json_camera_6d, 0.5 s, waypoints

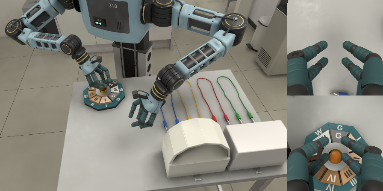R -181 -55 1047, 56 71 43, -35 67 -66, 20, tips 19 -18 131, 19 18 131, -19 19 131, -19 -19 131. L -25 93 855, -53 69 48, -27 -68 68, 27, tips 18 21 131, 19 -22 131, -19 -22 131, -19 21 131. Base. Camera 786, -1 -70 -71
{"right": {"position": [-0.181, -0.055, 1.047], "rotation": [0.754, -0.214, -0.620, -0.349, 0.669, -0.656], "gripper": 0.020, "thumb": [0.019, -0.018, 0.131], "index": [0.019, 0.018, 0.131], "middle": [-0.019, 0.019, 0.131], "ring": [-0.019, -0.019, 0.131]}, "left": {"position": [-0.025, 0.093, 0.855], "rotation": [-0.800, -0.232, -0.553, -0.272, -0.682, 0.679], "gripper": 0.027, "thumb": [0.018, 0.021, 0.131], "index": [0.019, -0.022, 0.131], "middle": [-0.019, -0.022, 0.131], "ring": [-0.019, 0.021, 0.131]}, "base": [0.000, 0.000, 0.000]}

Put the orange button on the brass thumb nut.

{"right": {"position": [-0.181, -0.049, 1.052], "rotation": [0.754, -0.214, -0.621, -0.349, 0.669, -0.656], "gripper": 0.021, "thumb": [0.019, -0.019, 0.131], "index": [0.019, 0.019, 0.131], "middle": [-0.019, 0.013, 0.129], "ring": [-0.019, -0.012, 0.129]}, "left": {"position": [-0.025, 0.093, 0.855], "rotation": [-0.800, -0.232, -0.553, -0.272, -0.682, 0.679], "gripper": 0.027, "thumb": [0.018, 0.022, 0.131], "index": [0.019, -0.021, 0.131], "middle": [-0.019, -0.021, 0.131], "ring": [-0.019, 0.021, 0.131]}, "base": [0.000, 0.000, 0.000]}
